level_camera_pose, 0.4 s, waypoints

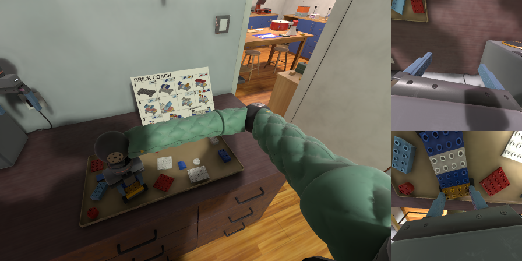R -225 540 306, 0 100 0, 78 0 62, 56. L -652 345 507, 0 100 0, -98 0 -21, 110. Camera 607, 0 66 75, 100 -1 0
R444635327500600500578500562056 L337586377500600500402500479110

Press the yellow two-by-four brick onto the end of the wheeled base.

R444635327500600500578500562068
